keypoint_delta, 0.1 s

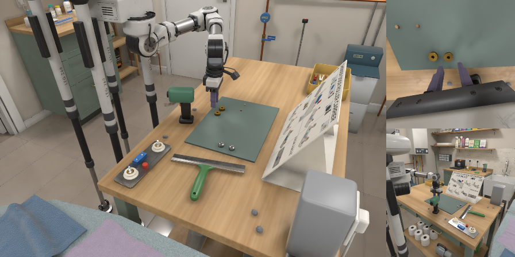R 71 557 966, 0 100 -1, -28 0 -96, 34. Base. Camera 628, -2 58 81, 100 3 0

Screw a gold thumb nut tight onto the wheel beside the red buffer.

R528520528504499501496501503 B500500500
